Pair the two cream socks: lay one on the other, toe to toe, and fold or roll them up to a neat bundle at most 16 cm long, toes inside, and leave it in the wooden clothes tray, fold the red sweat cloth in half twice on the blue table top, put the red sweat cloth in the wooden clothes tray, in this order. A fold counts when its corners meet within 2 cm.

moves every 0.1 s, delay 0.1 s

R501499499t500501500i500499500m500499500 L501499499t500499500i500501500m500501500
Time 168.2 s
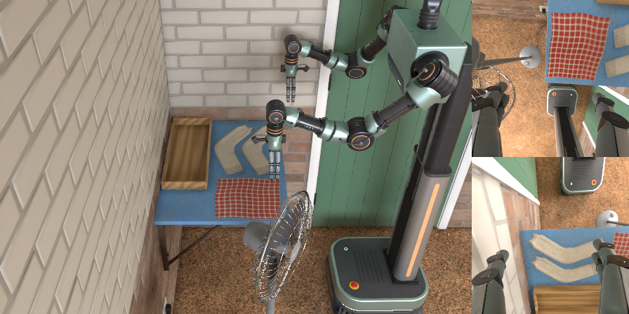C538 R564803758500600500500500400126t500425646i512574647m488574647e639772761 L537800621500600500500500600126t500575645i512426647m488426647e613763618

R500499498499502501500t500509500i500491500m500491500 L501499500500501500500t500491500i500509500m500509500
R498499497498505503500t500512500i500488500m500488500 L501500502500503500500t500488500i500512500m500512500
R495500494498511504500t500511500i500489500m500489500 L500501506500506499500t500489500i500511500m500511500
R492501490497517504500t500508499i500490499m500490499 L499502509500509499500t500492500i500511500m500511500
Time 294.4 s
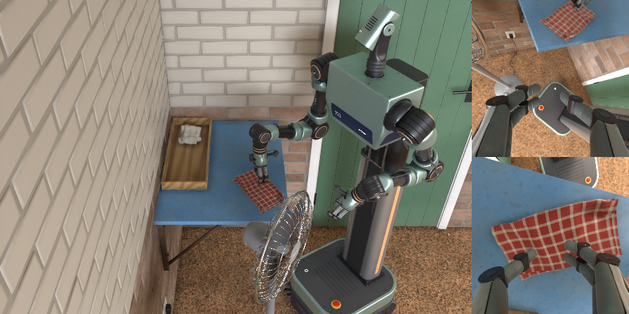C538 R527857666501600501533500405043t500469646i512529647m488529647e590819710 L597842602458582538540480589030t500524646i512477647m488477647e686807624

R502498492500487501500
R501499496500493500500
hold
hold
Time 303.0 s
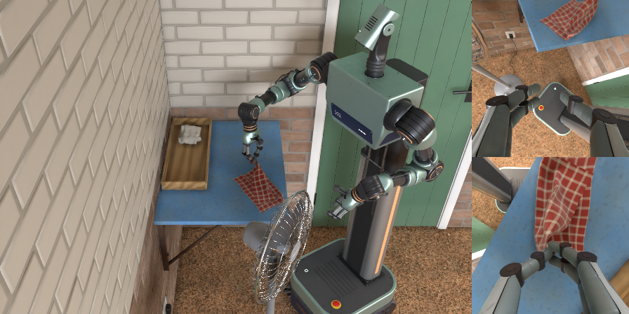C538 R521846686510599489419502442000t500495645i512504647m488504644e565791754 L596842602458582538540480589030t500524646i512477647m488477647e686807624

R502498499500500500500
hold
hold
hold
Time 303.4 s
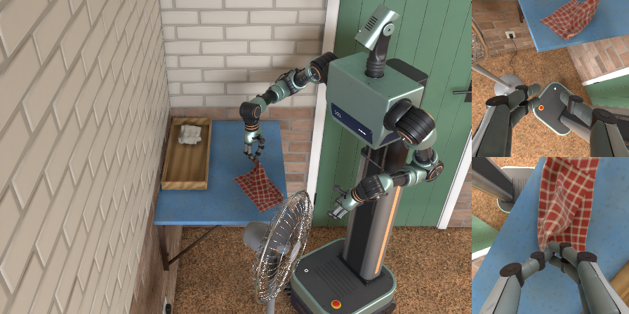C538 R523845686510599490419503441000t500495645i512504647m488504644e565791754 L596842602458582538540480589030t500524646i512477647m488477647e686807624

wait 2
R498501499
R495503498
R491506497
R488510496
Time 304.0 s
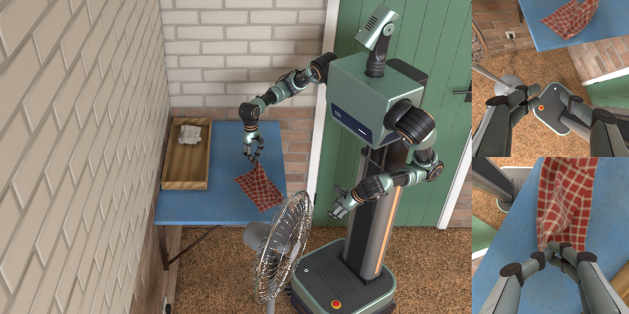C538 R521846686511599490419503441000t500495645i512504647m488504644e566793753 L596842602458582538540480589030t500524646i512477647m488477647e686807624

R486513496
R486514496
R487515497
R487517497
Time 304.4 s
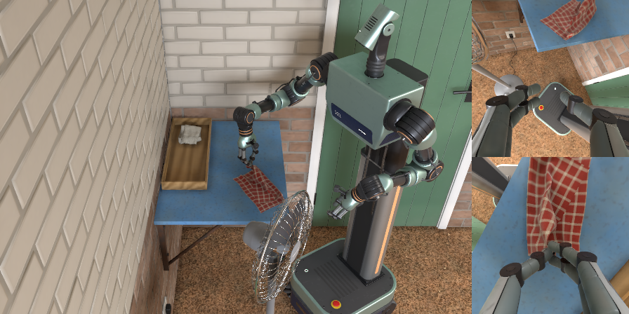C538 R515851685511599490419503441000t500495645i512504647m488504644e567801745 L596842602458582538540480589030t500524646i512477647m488477647e686807624

R488518498
R490517499
R491517499
R492517499
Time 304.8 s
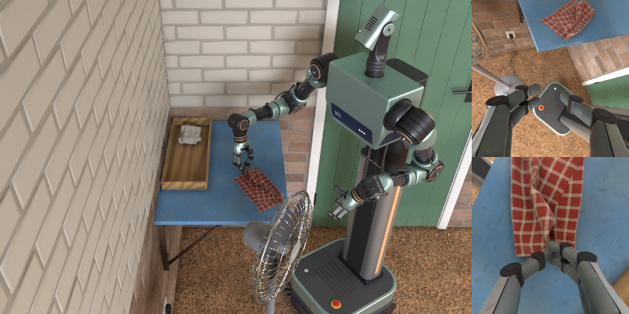C538 R510859684511599490419503441000t500495645i512505647m488504644e567806737 L596842602458582538540480589030t500524646i512477647m488477647e686807624

R495513499
R497508500
hold
hold
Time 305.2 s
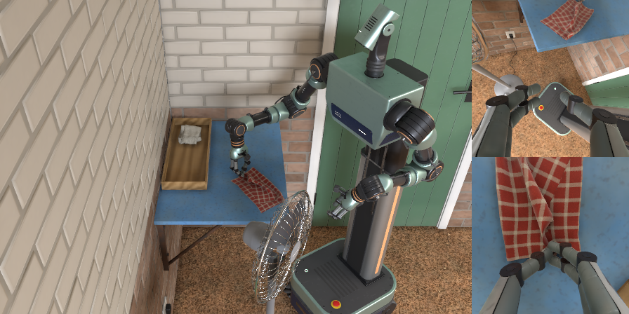C538 R507865684511599490419503441000t500495645i512505647m488504644e567808733 L596842602458582538540480589030t500524646i512477647m488477647e686807624

hold
Rt500507496i500492496m500501500
Rt500496499i500504499m500509502
Rt500484501i500516500m500518503
Rt500482501i500519500m500518503
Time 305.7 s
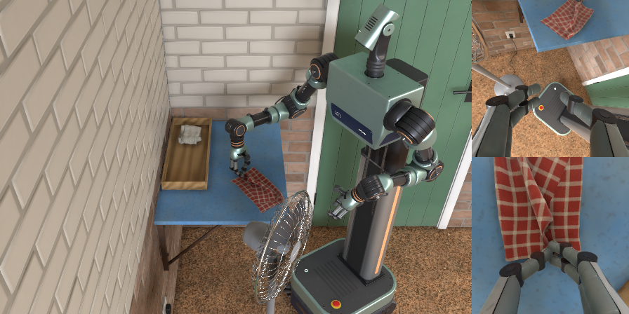C538 R507865684511599490419503441000t500494644i512505647m488506644e567808733 L596842602458582538540480589030t500524646i512477647m488477647e686807624

Rt500482501i500518500m500514501
Rt500491500i500510500
Ri500504500
hold
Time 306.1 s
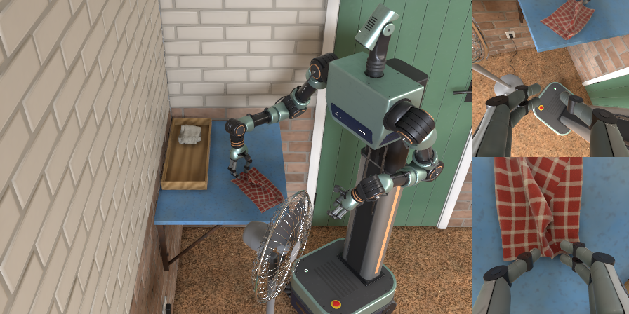C538 R507865684511599490419503441032t500475645i512524647m488523647e567808733 L596842602458582538540480589030t500524646i512477647m488477647e686807624

hold
R501498499
R501497499
R501497500
R500497500
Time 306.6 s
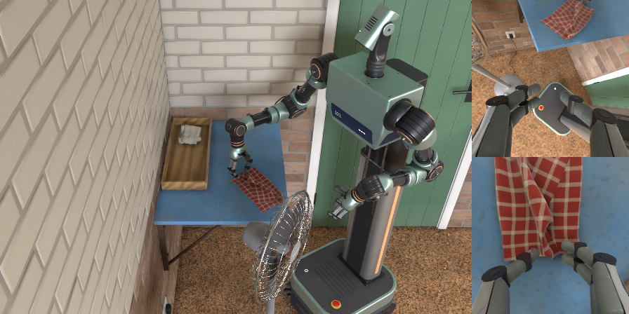C538 R507865683511599490419503441034t500474645i512525647m488525646e567808733 L596842602458582538540480589030t500524646i512477647m488477647e686807624

R501497500
R501493499
R501487500
R500481498502500502500
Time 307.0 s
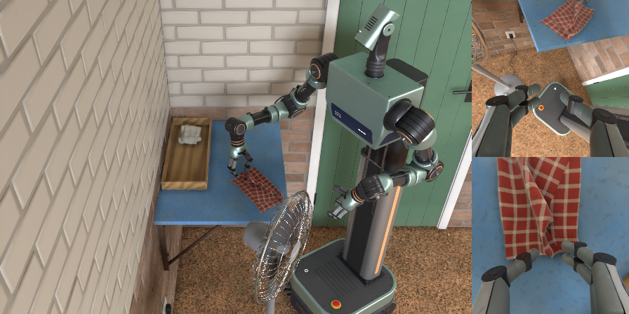C538 R507863683510599490419503441034t500474645i512525647m488525646e567808734 L596842602458582538540480589030t500524646i512477647m488477647e686807624

R499476495505500505500
R498478492506500507500
R498484492506500507500
R499490493505500505500
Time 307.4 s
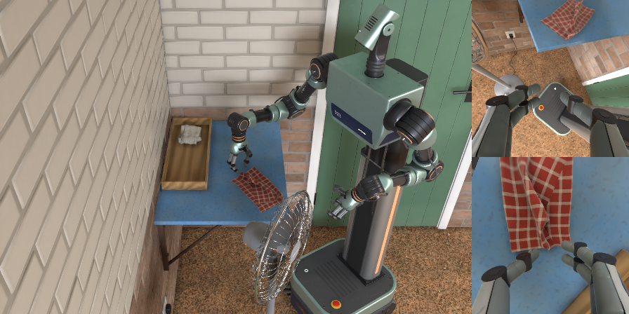C538 R506854681503600497419500441034t500474645i512525647m488525646e566808732 L596842602458582538540480589030t500524646i512477647m488477647e686807624

hold
hold
hold
hold
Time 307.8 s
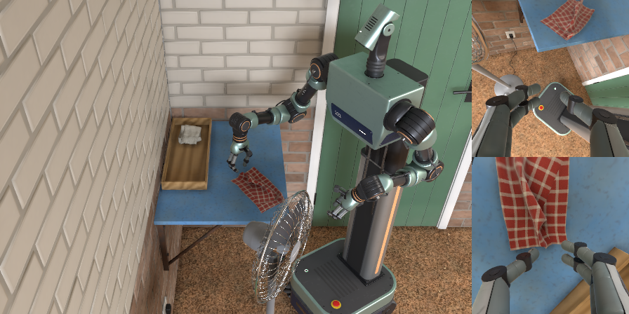C538 R506852680500600500419500441034t500474645i512525647m488525646e567810728 L596842602458582538540480589030t500524646i512477647m488477647e686807624

B500500499
B498500492
B494499479
B490499463
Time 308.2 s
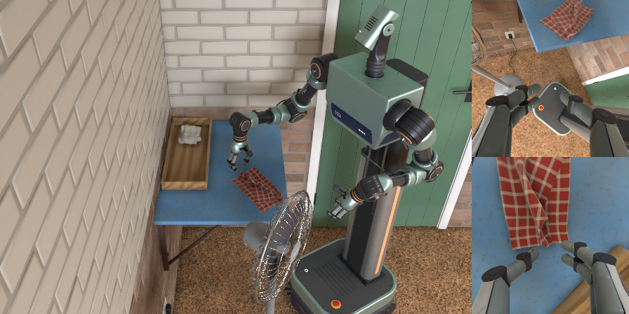C538 R506853682500600500418500443034t500474645i512525647m488525646e568810729 L596842603459582539542479589030t500524646i512477647m488477647e686807624

B486499449
B483499439
B481499431
B481499429
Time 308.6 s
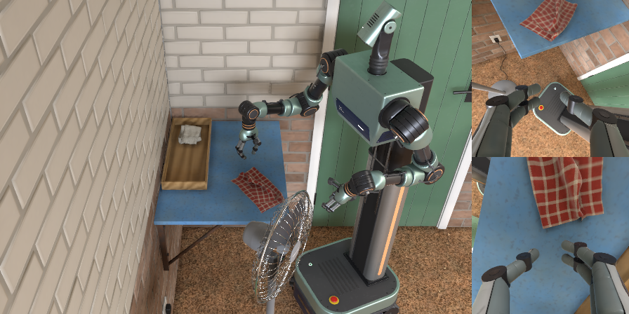C538 R518853707500600500410500456034t500474645i512525647m488525646e583810741 L593842614465582545555480581030t500524646i512477647m488477647e685807620

B481499429
B482499433
B484499441
B487499452
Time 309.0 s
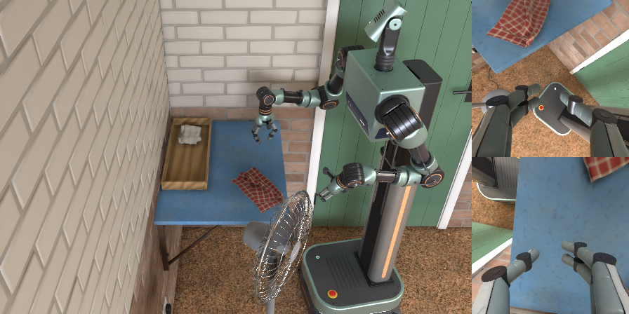C538 R537853734500600500403500475034t500474645i512525647m488525646e609810755 L592842628475583551570480568030t500524646i512477647m488477647e684807615

B490499465
B495500481
hold
hold
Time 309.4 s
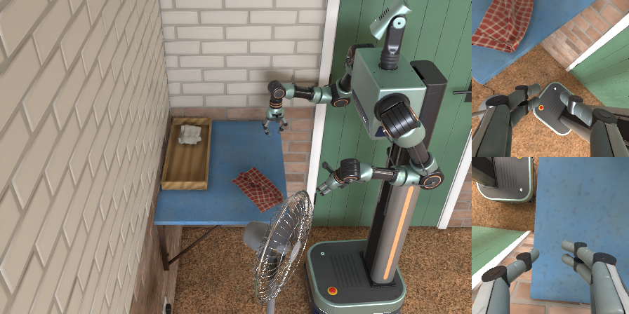C538 R548852745500600500401500484034t500474645i512525647m488525646e623810760 L593842634479583553576480561030t500524646i512477647m488477647e683807613

hold
hold
hold
hold
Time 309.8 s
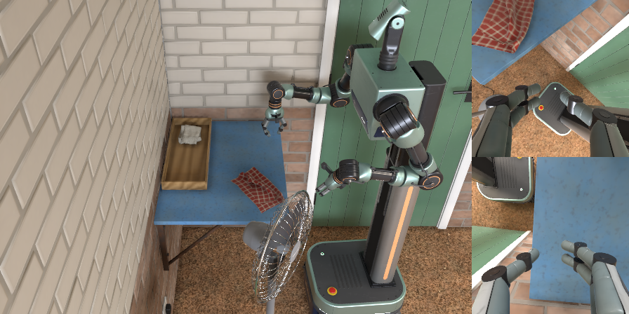C538 R547853744500600500401500484034t500474645i512525647m488525646e623810759 L593842633480582553576479562030t500524646i512477647m488477647e682807613

hold
hold
R500498494498497500500t500504500i500495500m500496500 L495497498501498500500t500496500i500504500m500504500
R501498488495492500500t500505500m500495500 L488493496502495499500t500497499i500502499m500503499
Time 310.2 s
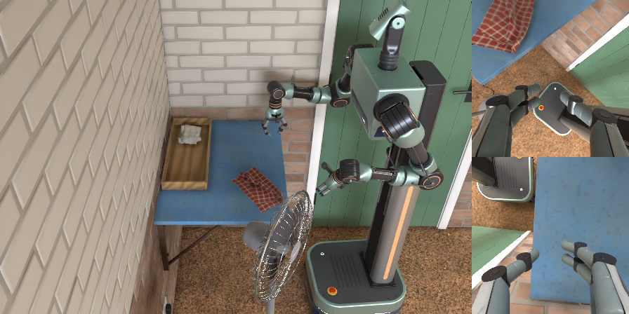C538 R547852744500600500401500484034t500474645i512525647m488525646e623810759 L593842633479582553576479562030t500524646i512477647m488477647e682807613

R501496479491485500500i500495500 L480487493503492498500t500497500i500503500m500503500
R501495472488480501500m500499500 L473482491504489498500t500497499m500502499
R501495466486476502500t500505499i500495499m500496499 L468480490505486498500t500494498i500504499m500504499
R501495464485475504500t500501500i500498500m500499500 L466478489505485498500t500499500i500501500m500501500
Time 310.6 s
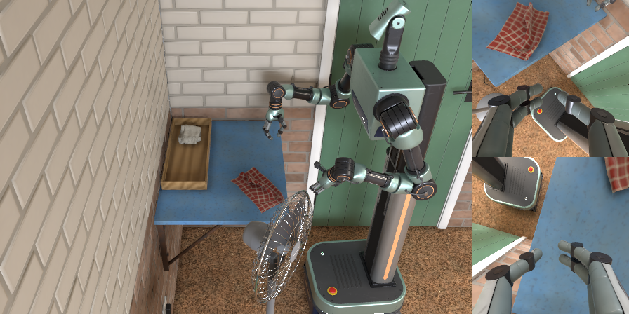C538 R547851734501599486408495461024t500479645i512520647m488521646e623811758 L583836630474581553566475570022t500520645i512480646m488481646e675812603

R501494463484475505500t500504499i500496499m500496499 L466477489505485498500t500497499i500503499m500503499
R501494464484475506500t500499500i500501500m500500501 L467478489506485498500t500503502i500499501m500499501
R501495463483475508500i500502500 L467478489507485498500t500502501
R501495464484476509500t500498501 L467478489507485498500
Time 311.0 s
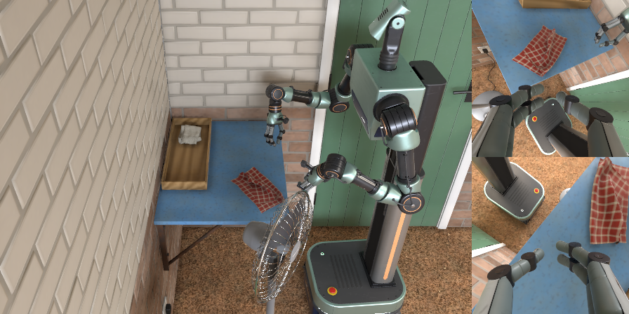C538 R547849718503593464429477433019t500481645i512517646m488518646e622813753 L568827626466577553549466581019t500518645i512482646m488482646e661817590

R499495464485477511500 L467480491506485498500t500501500
R495496465488477511500 L469486493506486495500
R485497468495477511500 L471498498505487490500
R475498471502477512500 L472509502504488485500
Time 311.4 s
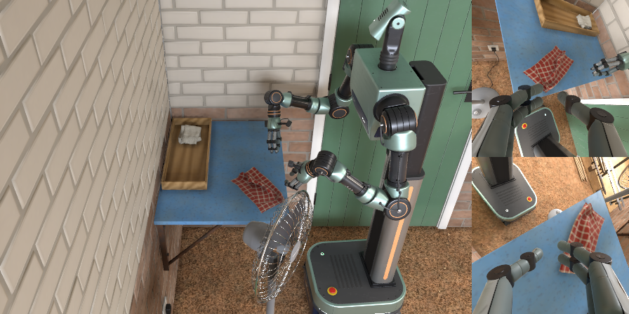C538 R546847703505585448460454421022t500480646i512519646m488519647e620816745 L554820622459575552528456585022t500520645i512481647m488481647e646818583

R466500473508476511500 L473519507502489481500
R462500474512475510500 L475524510501490478500
R461499474513475509500 L476526511500490478500
R462499474513475508500 L477526510499489478500
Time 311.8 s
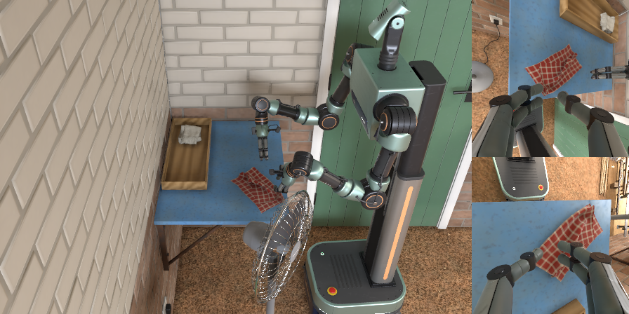C538 R531848691508592461498461408022t500480646i512519646m488519647e605816722 L542829625475583550501449586022t500520645i512481647m488481647e629819599

R461499474513474507500 L477526510498489477500
R462500475512474506500 L477526510497489477500
R463501476512474505500 L477525510495489478500
R465502478511476504500 L479525510494490479500
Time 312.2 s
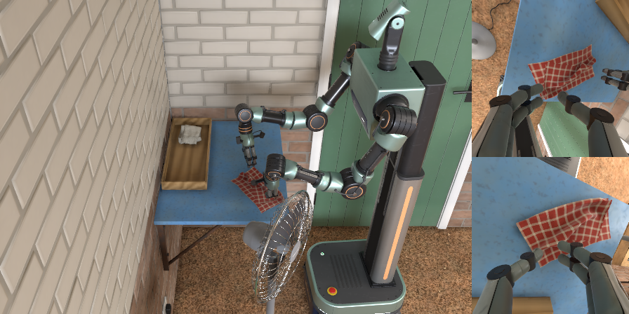C538 R514849681511598481536479409022t500480646i512519646m488519647e588805704 L532841629497589545470457585022t500520645i512481647m488481647e612815608

R472506483509481503500 L484525508490492480500
R481512487507486504500 L488526507486495480500
R491517493504492505500 L494524506483499482500
R498519498502498505500 L500522504482503485500
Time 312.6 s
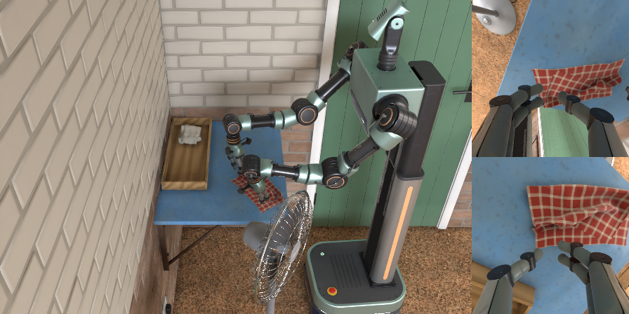C538 R503853674510599497560492420022t500480646i512519646m488519647e575791697 L526852632521593530453483586022t500520645i512481647m488481647e595806613

R502518501501500504500 L504518503483504488500
R502513501500500503500 L505512503486503492500
R501507500500500502500 L505507502491502495500
hold
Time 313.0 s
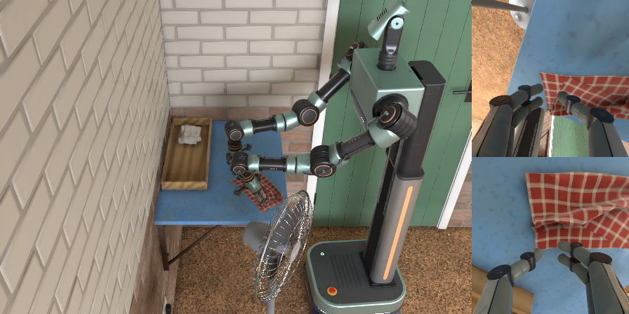C538 R502860674505600498561495421022t500480646i512519646m488519647e576792696 L527859633538592508456510589022t500520645i512481647m488481647e584796619

hold
R502499500
hold
hold
hold
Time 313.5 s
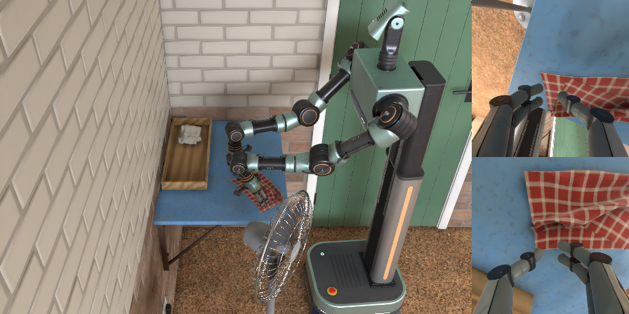C538 R502860674504600498561496421022t500480646i512519646m488519647e576793696 L527860633539592506457512589022t500520645i512481647m488481647e583795619

hold
hold
R502498501
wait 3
R501503502 L501503500500500501500
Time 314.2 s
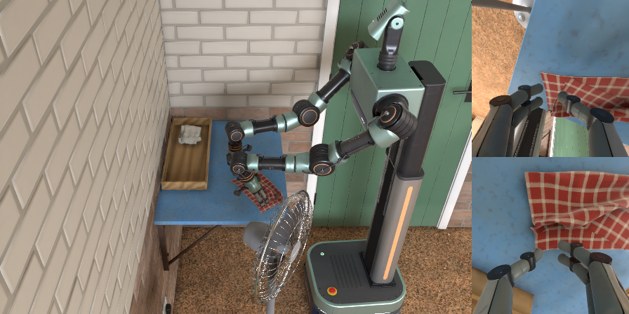C538 R502860674504600498561496420022t500480646i512519646m488519647e577793696 L527860633539592506457512589022t500520645i512481647m488481647e583795619

R502507502501500501500 L501507500
R502512503 L502512501500500501500
R503515502501500502500 L501514501500500502500
R502512502501500502500 L502512500
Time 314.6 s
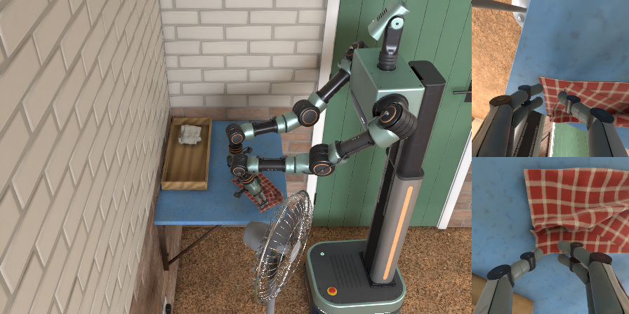C538 R502864675504600499561497420022t500480646i512519646m488519647e577793697 L527864633537592506456511589022t500520645i512481647m488481647e583795619

R502508501 L502508500
R501504500501500501500 L502505500
R502502500 L501502500
R502502500 L501502500500500501500
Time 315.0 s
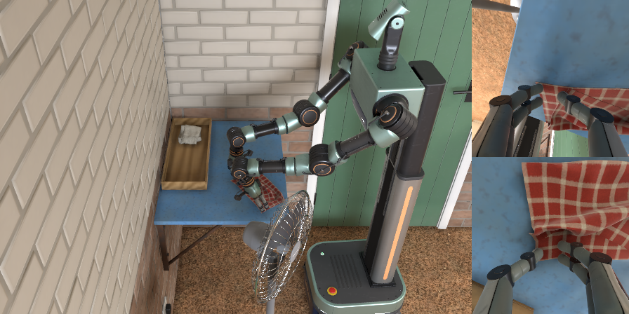C538 R503868675502600501561499420022t500480646i512519646m488519647e577793697 L527867633537593507456511589021t500519645i512481647m488481647e583794619

hold
Rm500501500 Lt500501501
hold
Rt500504500i500496500m500496500 Lt500497501i500505500m500504500
Rt500505500i500495500 Lt500496500m500505500
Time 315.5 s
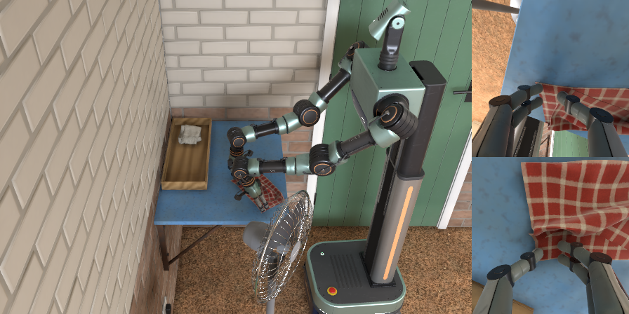C538 R503868675501600501561500420022t500480645i512519646m488519646e577793697 L527867634536593507456511589021t500519645i512480647m488481647e583794619

Rt500505500m500495500 L502502499499500499500t500495500i500506500m500505500
Rt500505500i500495500m500495500 L502502499t500495500i500506500m500505500
Rt500505500i500495500m500495500 Lt500495500i500506500m500505500
Rt500505500i500495500m500495500 Lt500495500m500505500
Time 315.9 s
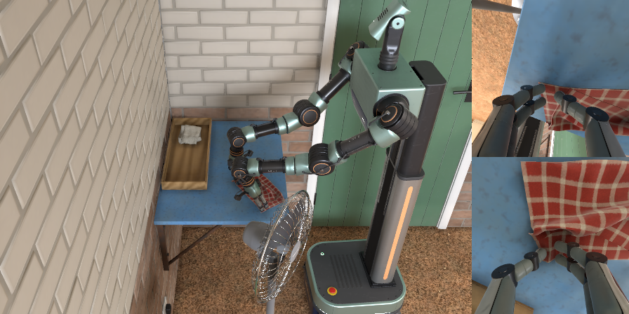C538 R503868675501600501561500421011t500486645i512514647m488514646e577793697 L527867633537593506456512589011t500514646i512484647m488487647e582794619

Rt500505500i500495500m500495500 Lt500495500i500506500m500505500
Rt500504500i500495500m500495500 Lt500495500i500506500m500505500
Rt500504500i500495500m500495500 Lt500495500i500506500m500505500
Rt500504500i500495500m500495500 Lt500495500i500507499m500506500
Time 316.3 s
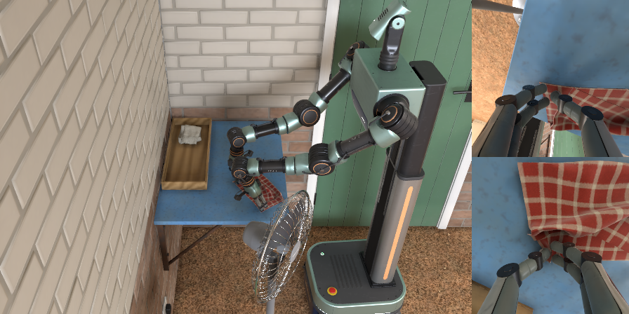C538 R503868675501600501561500421000t500492645i512508647m488509647e577793697 L527867633537593505456512589001t500508646i512487647m488493647e582794619

Rt500505500i500494500m500495500 Lt500495500i500507499m500506500
Rt500501500i500494500m500494500 Lt500495500i500507499m500505500
Rt500503499i500496499m500497499 Li500507499
Rt500508496i500492496m500493497 Lt500497499
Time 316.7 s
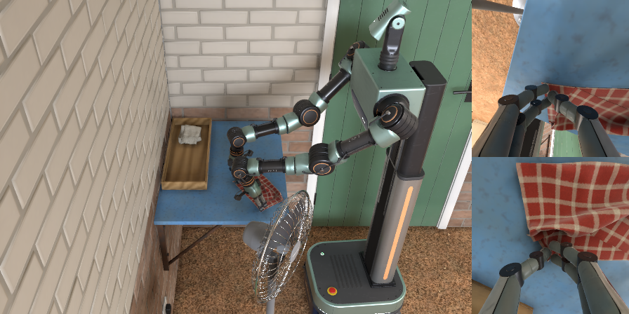C538 R503867675501600501561500421000t500492647i512506648m488507648e577793697 L527867633537593505456512589000t500504646i512490647m488496648e582794619

Rt500513494i500490495m500491496 Li500506499
Rt500514494i500489495m500490496 Li500506499
Rt500514494
Li500506499
Lm500504498
Li500506499
Li500502499
Lt500494497i500505498m500507497
R501501501 L502502502t500490495i500508497m500510496
R502499501499500499500 L502499502501500499500t500487493i500510496m500512494
R502494502499500498500 L502494502502500498500t500488494
